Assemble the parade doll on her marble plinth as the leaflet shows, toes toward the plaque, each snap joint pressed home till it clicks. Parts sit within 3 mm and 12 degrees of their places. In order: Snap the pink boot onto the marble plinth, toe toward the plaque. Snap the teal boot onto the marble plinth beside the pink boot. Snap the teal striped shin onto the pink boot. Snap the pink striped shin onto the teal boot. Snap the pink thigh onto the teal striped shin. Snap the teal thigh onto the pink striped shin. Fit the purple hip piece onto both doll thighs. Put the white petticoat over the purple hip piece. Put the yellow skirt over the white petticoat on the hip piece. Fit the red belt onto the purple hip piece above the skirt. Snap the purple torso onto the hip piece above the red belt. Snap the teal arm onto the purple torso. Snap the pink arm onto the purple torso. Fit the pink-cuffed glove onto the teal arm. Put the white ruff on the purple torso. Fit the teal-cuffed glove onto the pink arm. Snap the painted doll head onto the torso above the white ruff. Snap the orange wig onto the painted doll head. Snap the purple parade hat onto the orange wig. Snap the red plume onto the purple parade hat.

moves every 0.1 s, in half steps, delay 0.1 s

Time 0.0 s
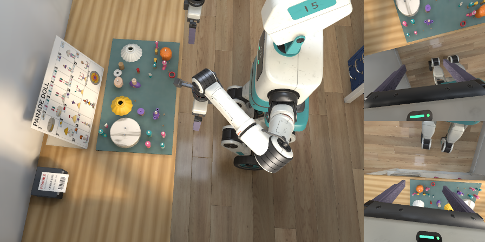C570 R520786456500600500485500401128e567730514 L523789362500600500515500599128e571722304

hold
R500496500 L500496500
R500484500e500484500 L500484500e500484500
R500470500e500468500 L500470500e500468500
R500458500e500460500 L500458500e500460500
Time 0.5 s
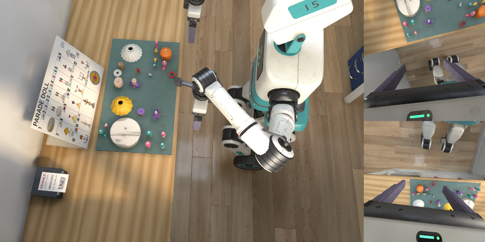C570 R519783456500600500485500401128e567727514 L523785362500600500515500599128e571718305

R500450500e500458497 L500450500e501458501
R500452500e501458499 L500452500e501458501
R500460500e500460500 L500460500e500460500
R500462500e500460500 L500462500e500460500
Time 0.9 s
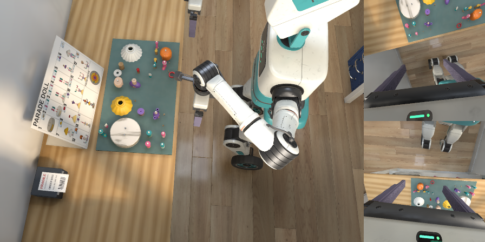C570 R520772456500600500485500401128e567717513 L523775362500600500515500599128e571709305

R500462500e500460500 L500462500e500460500
R500462500e500460500 L500462500e500460500
R500460500e500460500 L500460500e500460500
R500460500e500460500 L500462500e500460500
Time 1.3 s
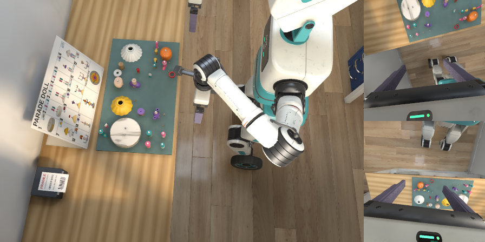C570 R520763456500600500485500401128e567708513 L523766362500600500515500599128e571700305

R500468500e500464503 L500468500e499462499
R500484500e498474504 L500482500e497472497
R500496500
hold
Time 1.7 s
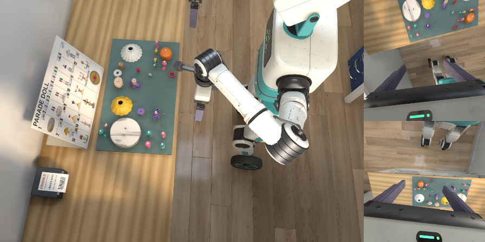C570 R520759456500600500485500401128e566703514 L523761362500600500515500599128e571694304

L500500500
hold
hold
B501500502
B503500509
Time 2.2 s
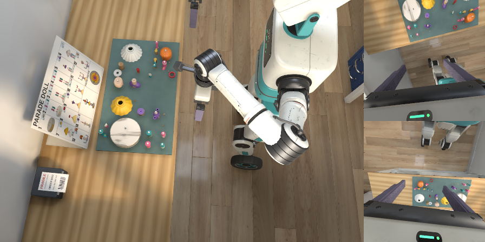C570 R520759456500600500485500401128e566703514 L523761362500600500515500599128e571694304

B505500520
L499500499 B508500530
L500500497 B512500540
R499500499 B514501548
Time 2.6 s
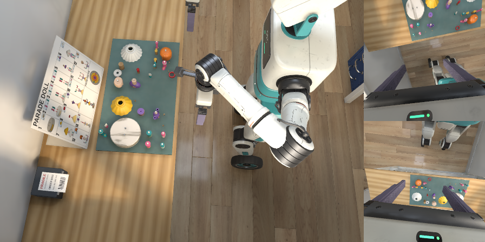C570 R514759449500600500492500400128e554703509 L524761356500600500508500600128e577694301

B516501556
R500500497 B518501563
L501500499 B520501568
B521501572
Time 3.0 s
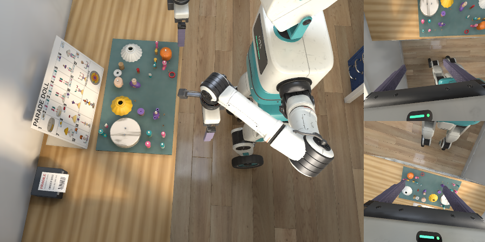C570 R502759429500600500510500401128e529703495 L528761339500600500490500599128e591694295

B522502576
B522502578
B522502577
B522501576
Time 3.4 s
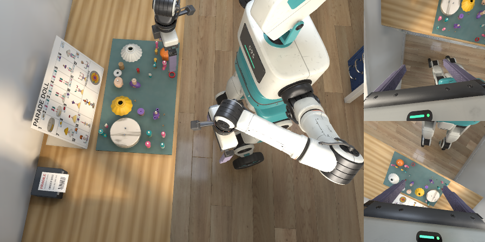C570 R491759401500600500533500406128e502703471 L538761320500600500467500594128e610694291

R500500500 B521501574
B520501570
B519502565
B517501559
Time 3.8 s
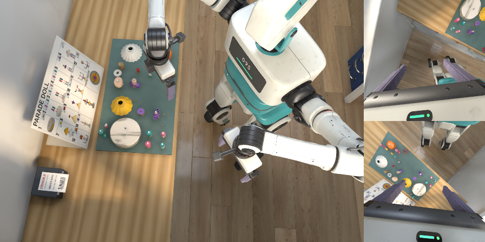C570 R487759373500600500554500416128e483703444 L552761304500600500446500584128e628694292

B514501551
B512501543
R500498503 B510500534
B507500524
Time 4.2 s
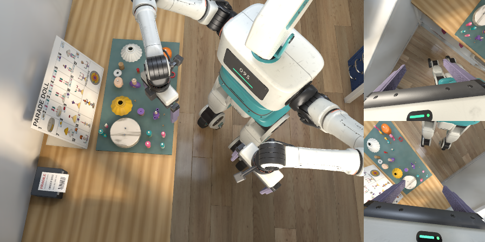C570 R489759353500600500566500425128e474703425 L563761295500600500434500575128e639694295

L497500500 B504500514
R500500503 L499498501
hold
L499500501
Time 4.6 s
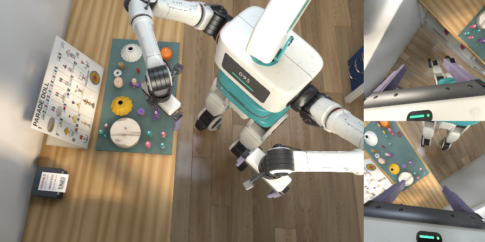C570 R490759349500600500569500427128e473703422 L565761294500600500432500573128e641694296

hold
hold
hold
hold
R501508510500502500460
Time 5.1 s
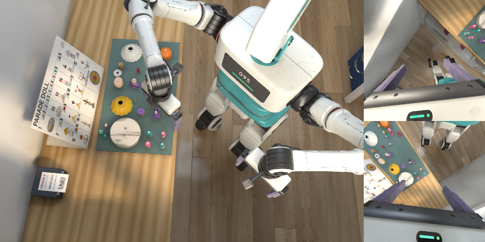C570 R489759349500600500568500427128e473703422 L565761294500600500432500573128e640694296

R499518523500502500460
R499532542501504499460
R498546562501508499460
R497558579503512497460
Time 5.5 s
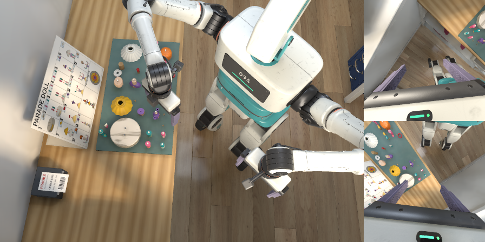C570 R489764356500600501566500425091e470706430 L565761294500600500432500573128e640694296

R500566591503516494460
R499570596503518494460e486538590
R499572596504522496460e493538592
R498570595506526495473
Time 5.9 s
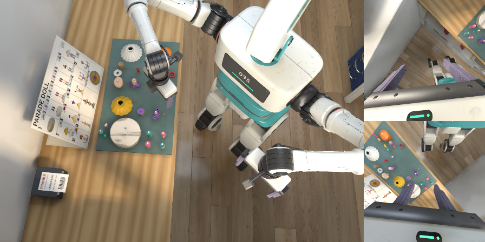C570 R489780376503600502556500417048e466715450 L565761294500600500432500573128e640694296

R498570595506528492500
R498572595503530492500
R501570595503532492500
R501570595506532492500
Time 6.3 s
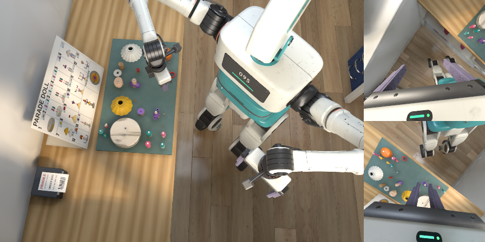C570 R488796398510599503536499407028e468731473 L565761294500600500432500573128e640694296

R500570593504532493500
R500570593503530492500
R501570595502526493500
R500572593502524493500
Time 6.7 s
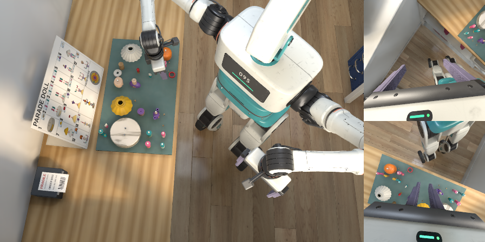C570 R488811419517598501513499401028e484750495 L565761294500600500432500573128e640694296

R498572595503522494500
R497572593503518497500
R497570590501514499500
R497566579501510499500
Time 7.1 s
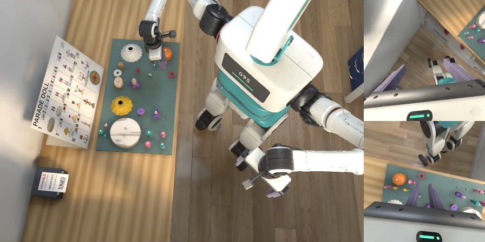C570 R488828439521598499497499400028e509760509 L565761294500600500432500573128e640694296

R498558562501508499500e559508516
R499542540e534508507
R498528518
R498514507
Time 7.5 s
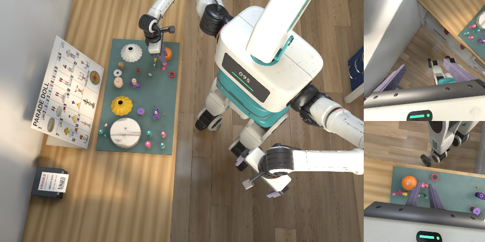C570 R488839451523597498492500400028e518761511 L565761294500600500432500573128e640694296

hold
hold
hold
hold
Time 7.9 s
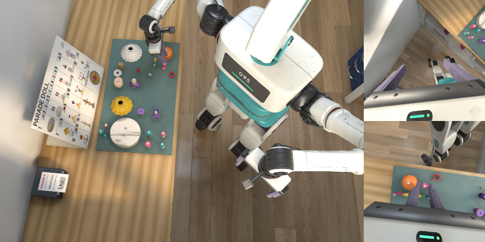C570 R488840452522598498493500400028e518761511 L565761294500600500432500573128e640694296

hold
R499510499500498500500
R500524497500494500500
R501538499
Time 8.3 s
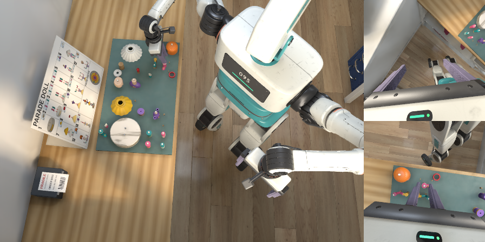C570 R488842451522597499494500400028e516760511 L565761294500600500432500573128e640694296

R500546500500498500500e472478496
R500538500e470476495
R500526500500500500472e479486495
R499512501e490490498
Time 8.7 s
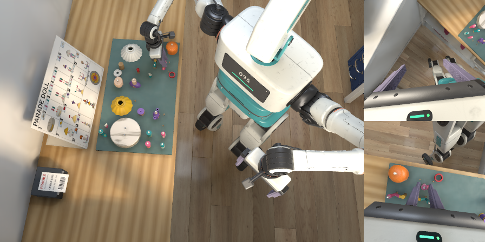C570 R488850451523597499496500400028e510757510 L565761294500600500432500573128e640694296

Re496494498
hold
hold
hold
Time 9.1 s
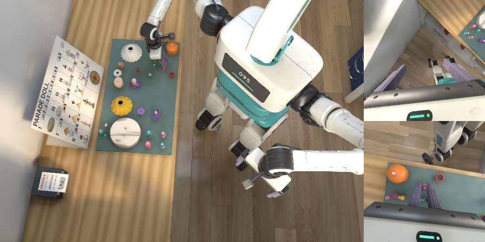C570 R488851451522597499496500400019e510756510 L565761294500600500432500573128e640694296

R500498500
R500488500
R500476497e497484500
R495470488500502500500
R487470474500506500500
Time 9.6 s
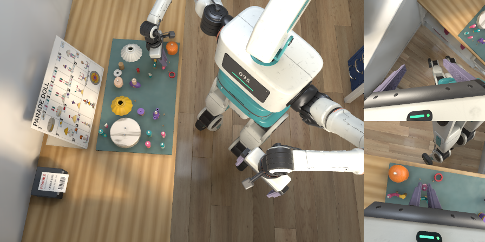C570 R487847450522598499495500400019e510753510 L565761294500600500432500573128e640694296

R471474448500514500500
R457482422499524499500e412482462
R450488405499534499500
R444490396500542500500
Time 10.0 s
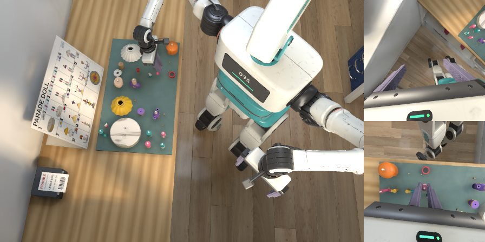C570 R479843435522597495477500403019e493751502 L565761294500600500432500573128e640695296

R440488392499554501500
R443490392499564501500
R442490393499568501500
R439490393499572501500
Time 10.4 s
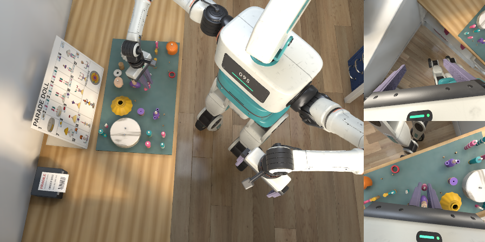C570 R466840410518597486437501423019e476748486 L565761294500600500432500573128e640694296

R439490393499570501500e447484426
R440490395499564501500e451484418
R439492396499554501500e455488414
R441492399499544501500e462488410
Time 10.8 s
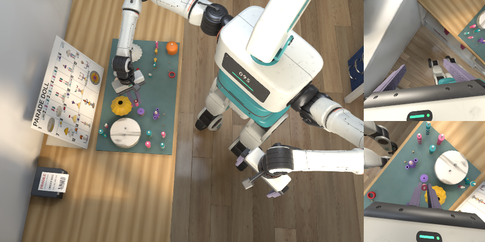C570 R453838387509598480408501461019e464745468 L565761294500600500432500573128e640694296

R448494409499534501500e470492415
R456496426499524501500
R471502451499514501500
R483506472499506501500
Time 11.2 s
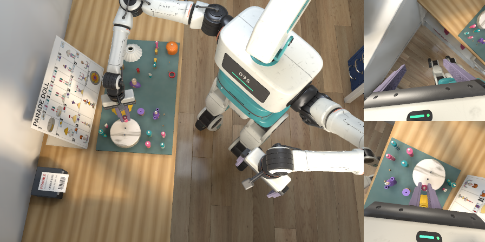C570 R444838370505597478402501480019e460744452 L565761294500600500432500573128e640694296

R492504488
R497502497500502500500
hold
hold
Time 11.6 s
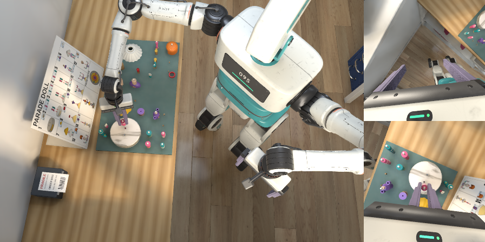C570 R443838368505597478402500481019e459744450 L565761294500600500432500573128e640694296

hold
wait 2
R503504492500498500500
R505508482500496500500
R503516483
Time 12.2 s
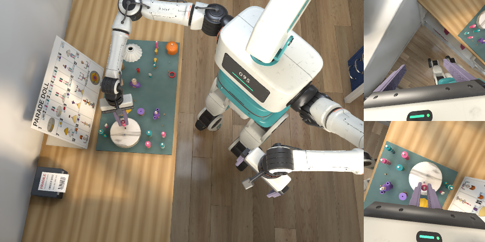C570 R443839366505597478402500480019e459745448 L565761294500600500432500573128e640694296

R503522489500498500500
R503522494
R499518499
R500516500
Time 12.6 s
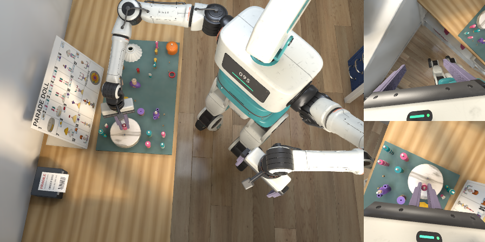C570 R444844365505597478402501479019e459747445 L565761294500600500432500573128e640694296

R500514500
R500512500
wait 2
R500504503
R500498503
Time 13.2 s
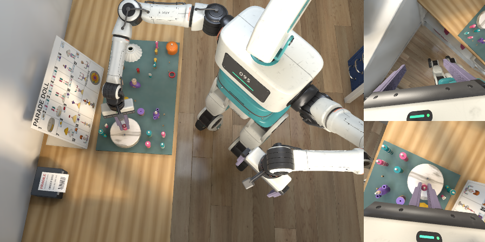C570 R444844365505597478402500479019e459747445 L565761294500600500432500573128e640694296

R500496503
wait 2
R499498501
R499500501501500501513
hold
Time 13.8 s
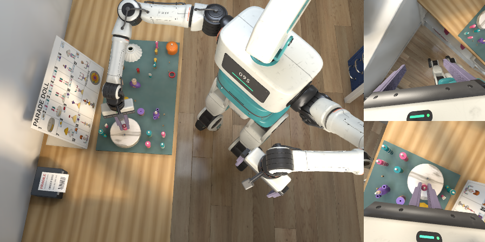C570 R444844365505597478402500479019e459747445 L565761294500600500432500573128e640694296

hold
R500500500
R501498499500500500505
R501486499
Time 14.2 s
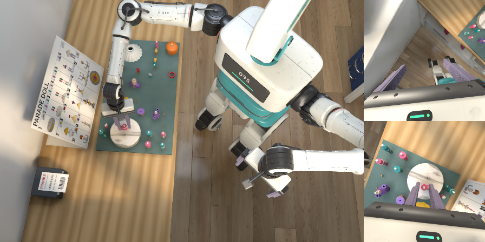C570 R443844365505598478402500479037e459747445 L565761294500600500432500573128e640694296

R499470499
R485454498501508499500
R465448497503520500500
R430472492508542500500
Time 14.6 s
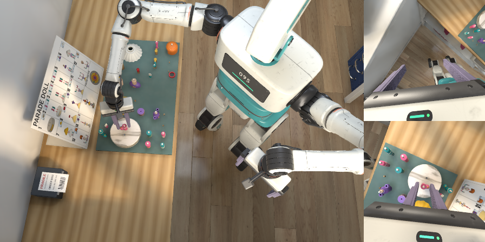C570 R441836364504598479401500484037e459744446 L565761294500600500432500573128e640694296

R399504488514560500500e495496428
R396528488514558500500
R410536488511548500500
R445538494506528500500
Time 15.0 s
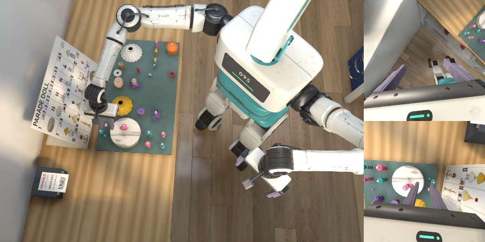C570 R421838362497599488403500523037e459746429 L565761294500600500432500573128e640694296

R476532498503512500500
R492518500
R497506497
hold
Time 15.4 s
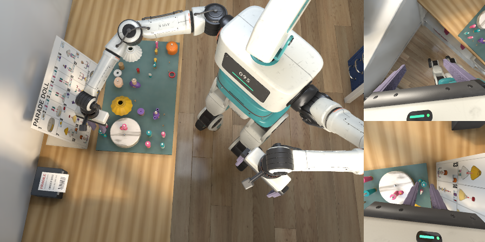C570 R415843361497599490405500533037e459750425 L565761294500600500432500573128e640694296

hold
hold
R500508500500502500500
R500518500500504500500
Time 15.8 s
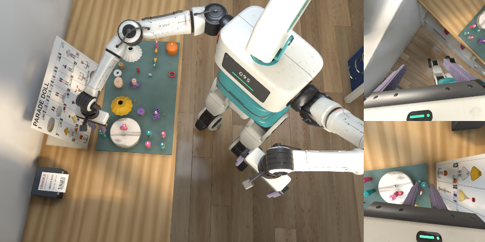C570 R415844361496599490406500533037e459750424 L565761294500600500432500573128e640694296

R501530499
R500536500
R500532500
R500520500499500501463
